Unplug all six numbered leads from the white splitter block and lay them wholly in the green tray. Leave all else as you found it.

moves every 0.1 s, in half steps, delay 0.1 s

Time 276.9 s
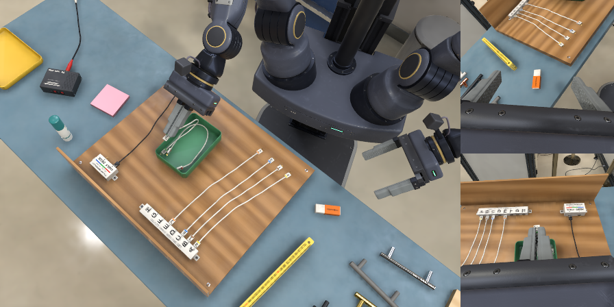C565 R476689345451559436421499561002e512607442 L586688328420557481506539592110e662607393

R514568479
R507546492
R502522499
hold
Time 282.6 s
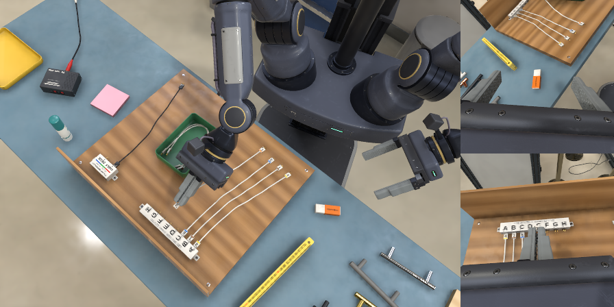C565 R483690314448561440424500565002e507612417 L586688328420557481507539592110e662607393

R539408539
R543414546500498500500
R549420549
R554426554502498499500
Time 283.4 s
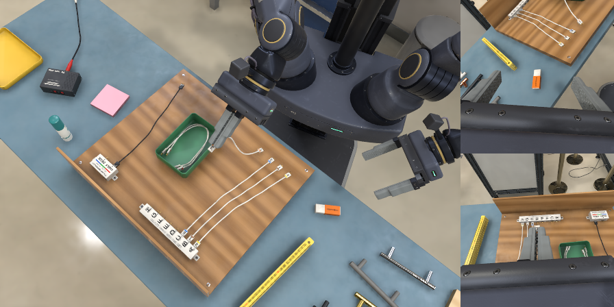C565 R503658334450561439422500563002e515607446 L586688328420557481507539592110e662607393

R566462565
R553474552502498499500
R537484538
R518494518
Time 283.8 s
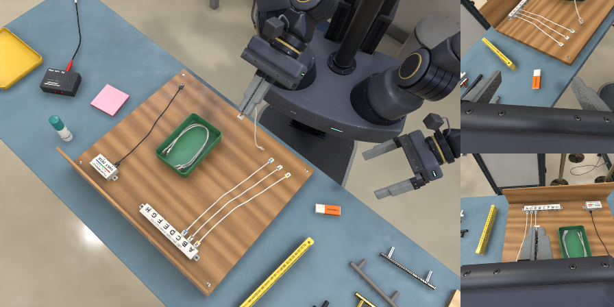C565 R516651346452562438421500562002e516608455 L587688328420557481507539592110e662607393

hold
R500500500
hold
hold
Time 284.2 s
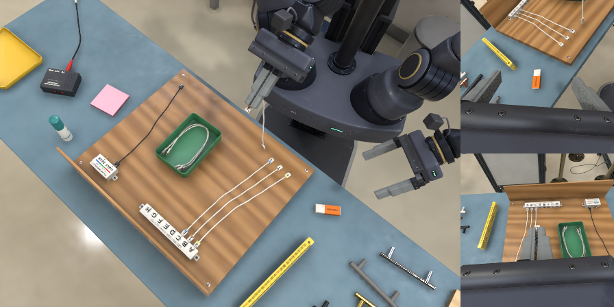C565 R517651347452563439421500562002e516608456 L586688328420557481506539592110e662607393

R490458503
R478420504498500501500
R463418503
R451444500
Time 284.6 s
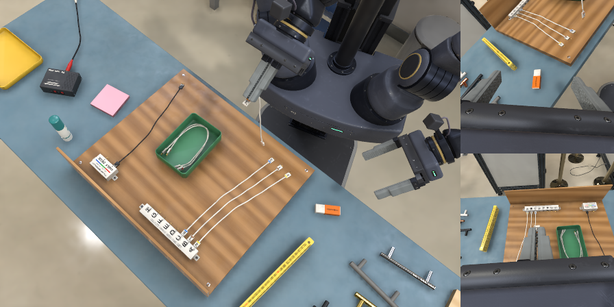C565 R514640348452562438421500561002e516609458 L586688328420557481506539592110e662607393

R437468495498500501500
R428484494496500502500
R420494493
R415498491497500504500
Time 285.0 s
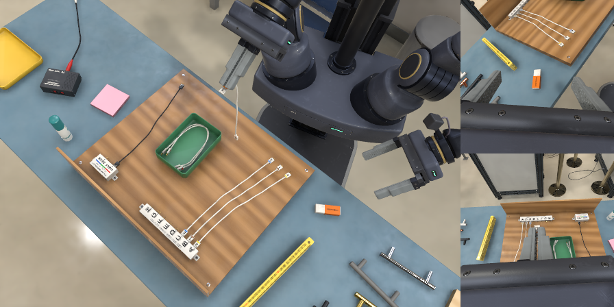C565 R501635347452561437421500561002e517609460 L586688328420557481506539592110e662607393

R412506490
R415514491496500502500
R420526491
R422538492496500502500
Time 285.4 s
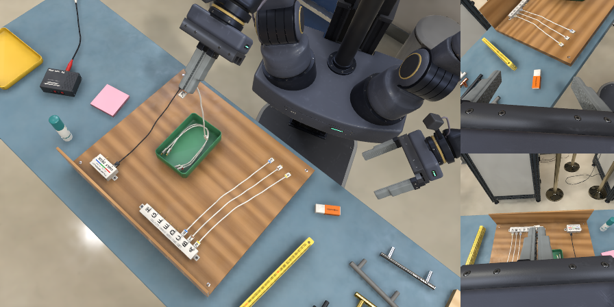C565 R483637344451560437421500561002e518608459 L586688328420557481506539592110e662607393

R433534495
R444526499
R453522505
R464528513499500503500
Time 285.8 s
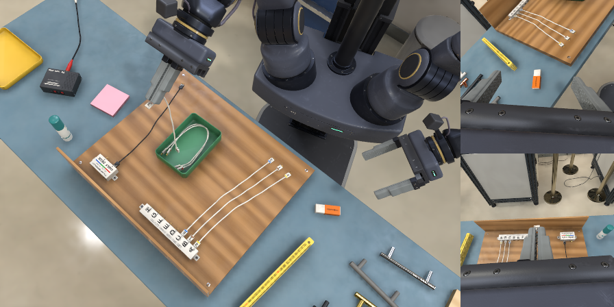C565 R469643343451559436421500561002e517608456 L586688328420557481506539592110e662607393

R486552525
R509576531
R522594536498502501500
R528598533
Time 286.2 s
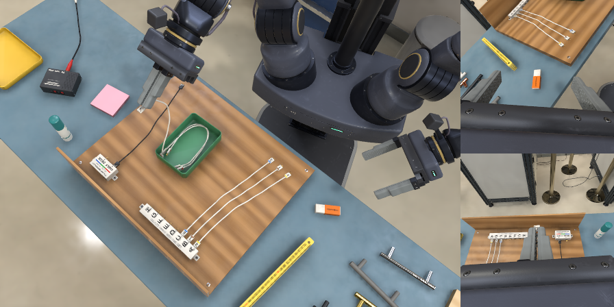C565 R467656348450558436421500561002e519608459 L586688328420557481507539592110e662607393

R529606519502500499500
R529606499
R529606477503500496500
R529602463503500496500
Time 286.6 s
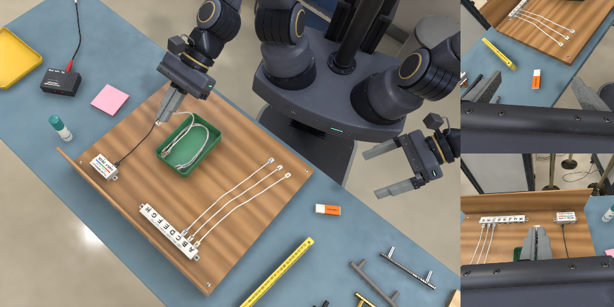C565 R473678350450558436421500562002e517607452 L586688328420557481506539592110e662607393

R525596461
R521588470502500499500
R513568482
R507548492
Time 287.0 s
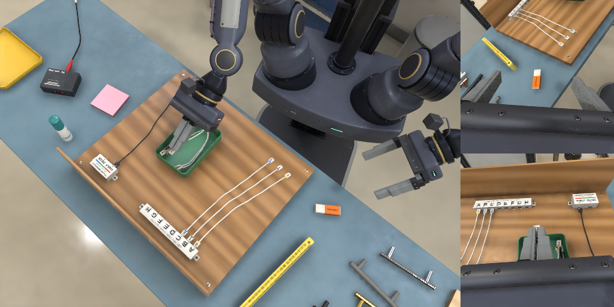C565 R477698342451560437421500562002e509608434 L586688328420557481506539592110e662607393

R502524499
hold
hold
hold
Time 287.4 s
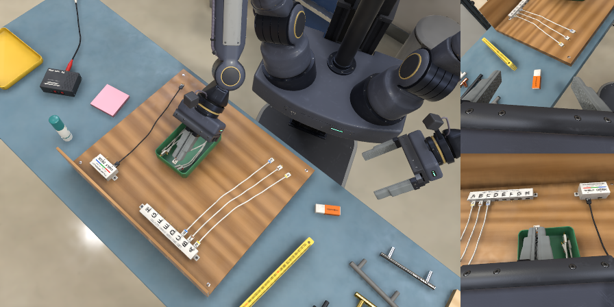C565 R478702342451560437421500562002e507609431 L586688328420557481506539592110e662607393

hold
hold
hold
hold
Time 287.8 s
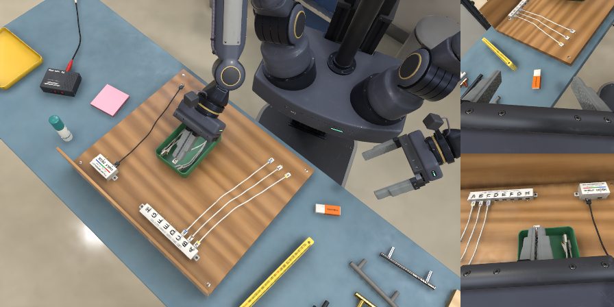C565 R478702342451560437421500562002e507609431 L586688328420557481506539592110e662607393

hold
R501520506501498497500
R503542510
R502546508
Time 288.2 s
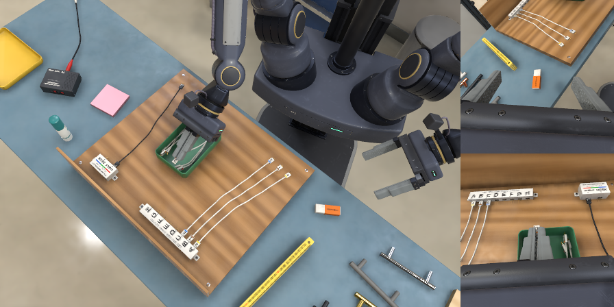C565 R478705342452561437421500561002e505610429 L586688328420557481506539592110e662607393

R500532504502500499510
R499516503502500499508
hold
hold
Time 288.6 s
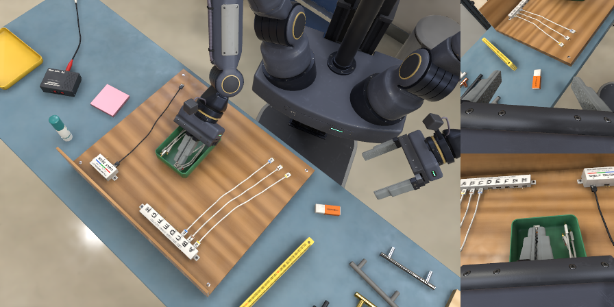C565 R478711343452562437421500561002e503612426 L586688328420557481506539592110e662607393

hold
hold
hold
hold
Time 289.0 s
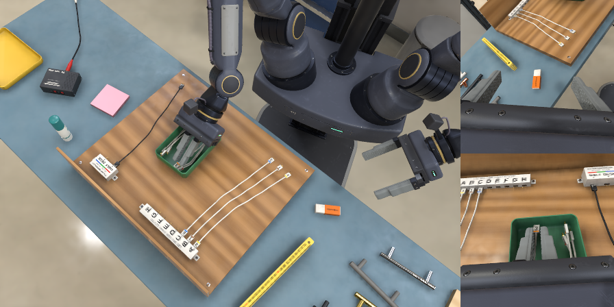C565 R478711343452562437421500561010e503612426 L586688328420557481506539592110e662607393

R501476502
R502454495
R507442470
R512448438498502501500
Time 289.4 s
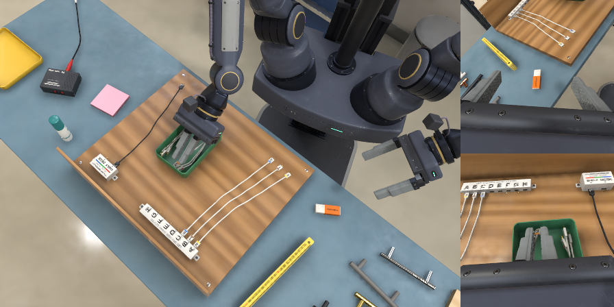C565 R478705342452562438421500561010e507610430 L586688328420557481507539592110e662607393

R515472414499504503500
R518498402499504503500
R519514399498504501500
R518520402498504501500e486536404
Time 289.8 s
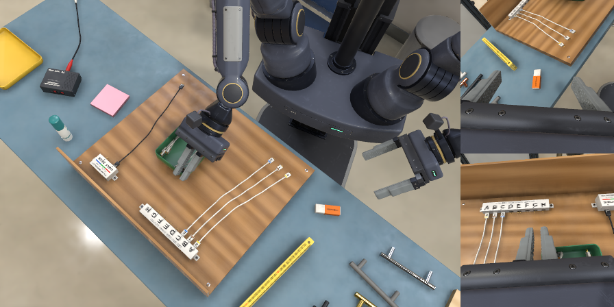C565 R481701324450561438422500563010e506613414 L586688328420557481506539592110e662607393

R521528412496504502500e490540409
R520534423
R514536442498502501500
R506536463
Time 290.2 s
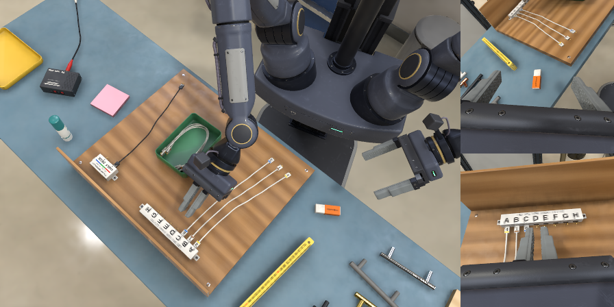C565 R485707305448560439424500565010e505621397 L586688328420557481506539592110e662607393

R500532482
R497522495498500501500
R498512501
R501504502
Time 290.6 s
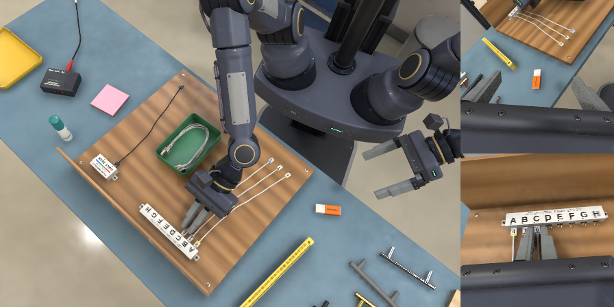C565 R485713301447559439424500565010e504624392 L586688328420557481506539592110e662607394

hold
hold
hold
hold
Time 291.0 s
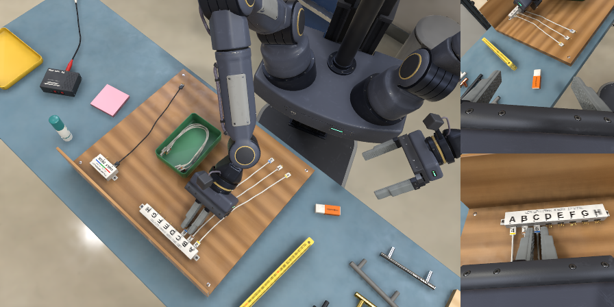C565 R485714301447559439424500565010e504624392 L586688328420557481506539592110e662607393

R498500501
R497500499500500500497
hold
hold
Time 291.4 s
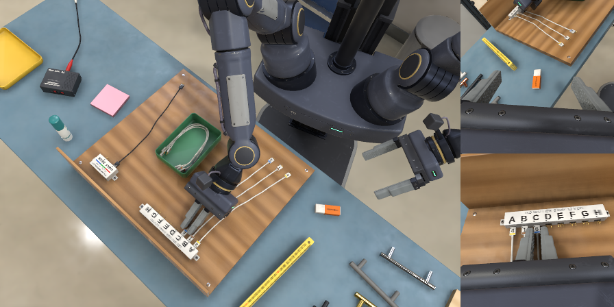C565 R485714301447559439424500565010e504625392 L586688328420557481506539592110e662607393

hold
hold
R501500502500500500497
hold
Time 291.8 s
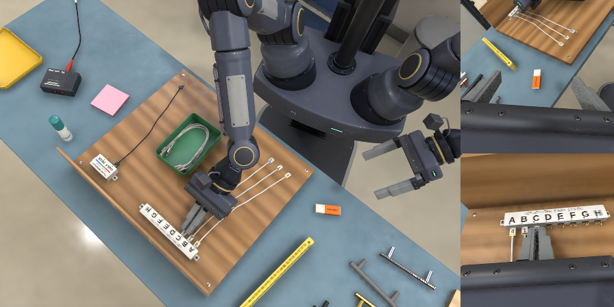C565 R485714301447559439424500565002e504625392 L586688328420557481506539592110e662607393

hold
hold
R504498504
R507498510500500500505
R512498514
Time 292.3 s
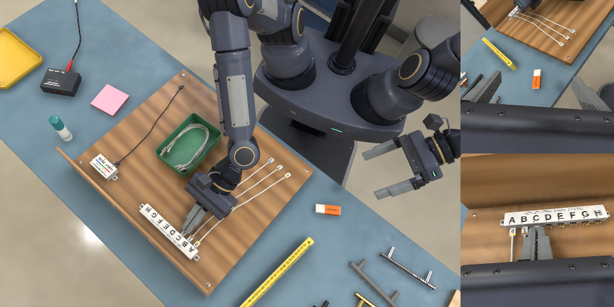C565 R485714301447559439424500565002e504625392 L586688327420557481507539592110e662607393

R515492517
R512468514
R506442508
R509416509
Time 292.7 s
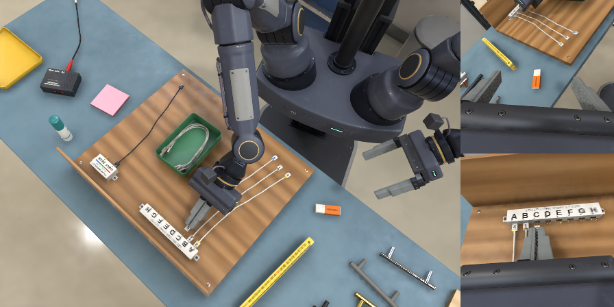C565 R487708304447559439424500565002e506621397 L586688328420557481507539592110e662607394

R514400515
R521394523500498500500
R528396529
R535402534
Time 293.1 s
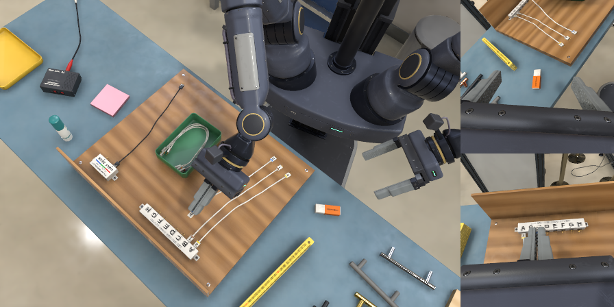C565 R491687308448559439424500565002e509613410 L586688328420557481507539592110e662607393

R540408540502500499500
R546414547502498499500
R551418553
R555424557502498499500
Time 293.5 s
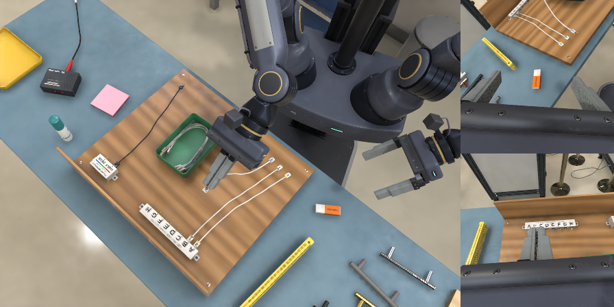C565 R501669317449560438423500564002e512608425 L586688328420557481507539592110e662607393

R558432558501498497500
R563438565501498497500
R567446567502498499500
R568454569502498499500
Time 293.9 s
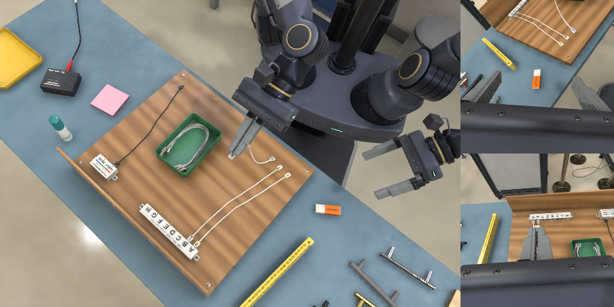C565 R514656330451561438422500562002e514606438 L586688328420557481507539592110e662607393

R564464566502498499500
R554474554502498499500
R537484538
R518494518502500499500
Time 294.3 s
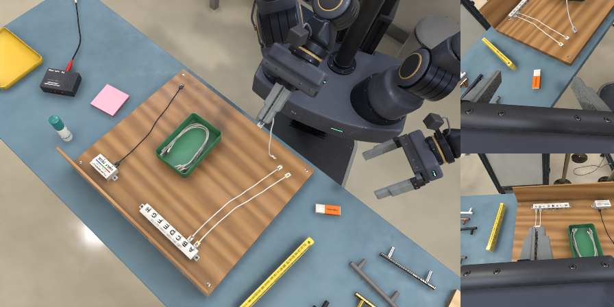C565 R525651341452562438421500561002e515606446 L587688328420557481507539592110e662607393

hold
hold
hold
hold
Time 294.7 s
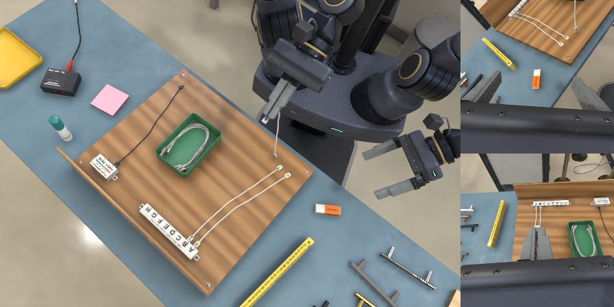C565 R525651342452563438421500561002e515606446 L586688328420557481506539592110e662607393

hold
hold
R491458504
R480420505
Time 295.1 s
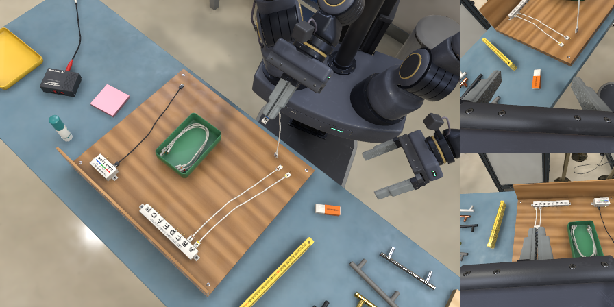C565 R525648342452562438421500561002e515607446 L587688328420557481506539592110e662607393

R465418506
R451440504498500501500
R436466503
R429484502496500502500
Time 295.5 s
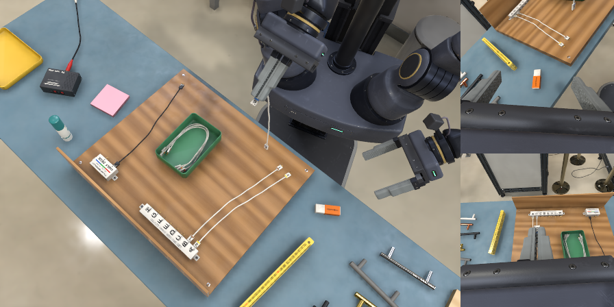C565 R515635343452562438421500561002e515607451 L587688328420557481506539592110e662607393

R416494502
R411498502
R407500502496500502500
R404500501497500504500
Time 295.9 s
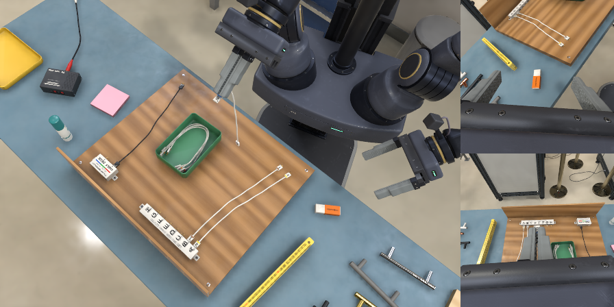C565 R497634342452561437421501561002e516608456 L586688328420557481506539592110e662607393

R406506500497500504500
R414514498
R420526500
R426536499496500502500
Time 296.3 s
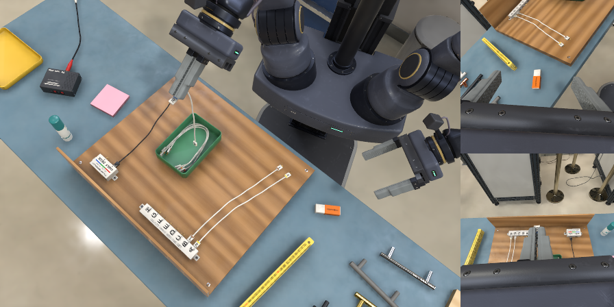C565 R479638342451559436421500561002e517608457 L586688328420557481506539592110e662607393

R438534502
R448526503
R457522508
R467526514
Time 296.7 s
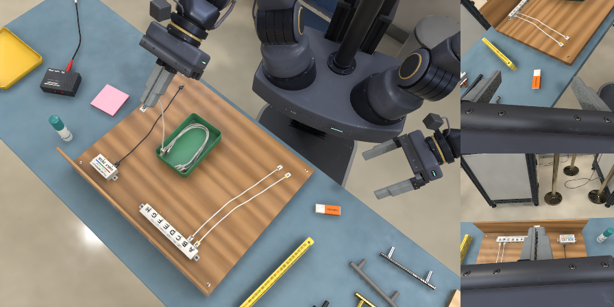C565 R467644342451558435421500561002e517607455 L586688328420557481506539592110e662607393

R490544525498500501500
R511562535
R524578539
R528584538
